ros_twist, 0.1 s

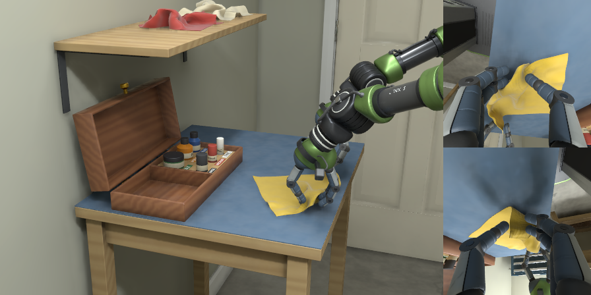R 265 -101 47, 9 41 -91, -98 21 0, 26, tips 0 -22 145, 12 21 147, -12 21 147. L 259 111 33, 4 -21 -98, 98 20 0, 27, tips 0 22 146, 12 -21 146, -12 -22 147. Base. Camera 92 1270 559, 30 -90 -33, -95 -31 0

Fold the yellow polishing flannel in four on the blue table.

right_twist: {linear: {x: 0.000, y: 0.000, z: 0.000}, angular: {x: 0.00, y: 0.00, z: 0.00}}
right_gripper: {position: 0.027}
right_thumb: {thumb_x: 0.000, thumb_y: 0.000, thumb_z: 0.000}
right_index: {index_x: 0.000, index_y: 0.000, index_z: 0.000}
right_middle: {middle_x: 0.000, middle_y: 0.000, middle_z: 0.000}
left_twist: {linear: {x: 0.000, y: 0.000, z: 0.000}, angular: {x: 0.00, y: 0.00, z: 0.00}}
left_gripper: {position: 0.027}
left_thumb: {thumb_x: 0.000, thumb_y: 0.000, thumb_z: 0.000}
left_index: {index_x: 0.000, index_y: 0.000, index_z: 0.000}
left_middle: {middle_x: 0.000, middle_y: 0.000, middle_z: 0.000}
cmd_vel: {linear: {x: 0.000, y: 0.000}, angular: {z: 0.00}}
